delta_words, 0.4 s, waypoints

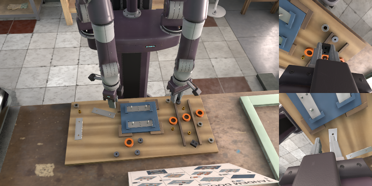R -93 811 578, 1 100 1, -21 1 -98, 26. L 192 810 608, 1 100 0, 87 -1 50, 21. Base. Camera 899, 2 79 62, 100 -3 0

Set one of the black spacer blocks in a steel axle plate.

R left 121 down 13 near 7 cw 20 L left 129 near 16 cw 19 close 21 B500500500
